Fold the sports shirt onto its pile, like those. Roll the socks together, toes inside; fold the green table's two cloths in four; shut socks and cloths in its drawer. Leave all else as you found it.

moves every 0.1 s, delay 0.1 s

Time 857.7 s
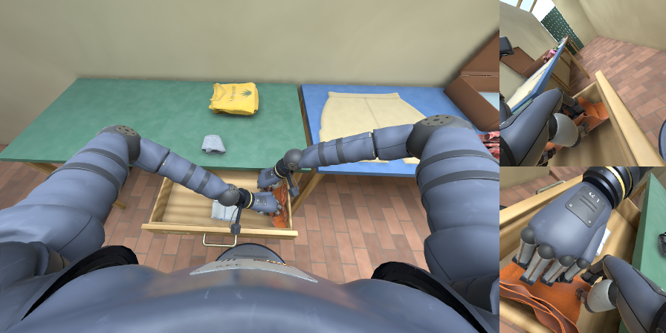C558 R522664322521598500402521498001t516544622i520559625m504560624r487555622l472557609e596563307 L521664298526597500403526498002t516457621i521440624m504440624r488443622l473440610e422577314 E503558

R491505500500500499500e493511501 L491506501
R491505500500500499500e492508502 L491505500500500498500
R492505501501500498500e491506503 L492505500
R491505501e490505503 L491506500
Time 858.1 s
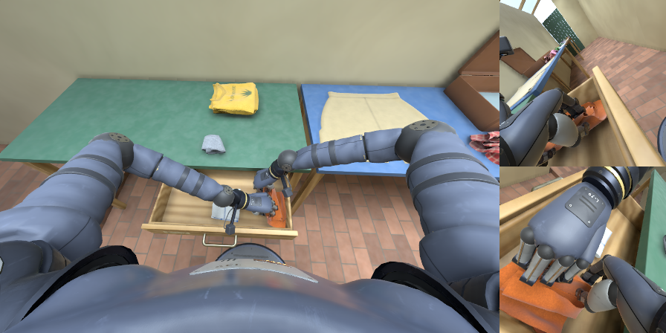C558 R518666323523597500403523498001t516544622i520559625m504560624r487555622l472557609e593567307 L517666298528596500404528498002t516457621i521440624m504440624r488443622l473440610e417581311 E503558

R491505500500500499500e489504504 L492505501500500499500
R490504501500500498500 L491503501500500497500
R488503500500500496500 L489503500500500496500
R487502501500500495500 L487503500500500496500
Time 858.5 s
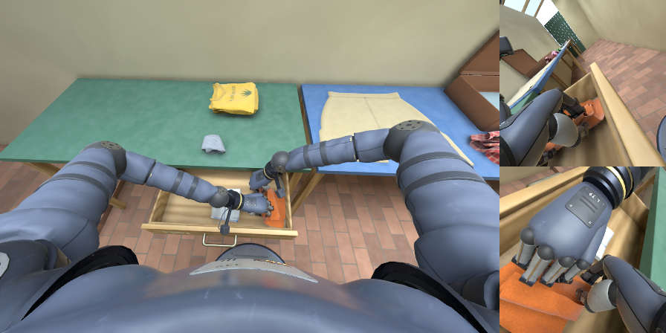C558 R514668323526597500403526498001t516544622i520559625m504560624r487555622l472557609e588569309 L514668298531595500405531498002t516457621i521440624m504440624r488443622l473440610e412584307 E503558

R488503501500500495500e485507503 L487503500500500496500
R488503500500500495500e487510501 L488503501500500496500
R489503500501500496500e487509501 L489503501500500496500
R493501500501500498500 L492502500
